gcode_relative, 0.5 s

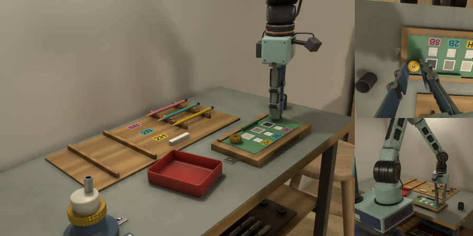R 379 -94 53, 0 0 -100, -32 95 0, 26. Base. Camera -62 663 396, 67 -63 -39, -70 -71 -6

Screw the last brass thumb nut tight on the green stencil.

G91 G1 X0.5 Y-0.4 Z0.1 A0.0 B0.0 C-5.9 S14.0
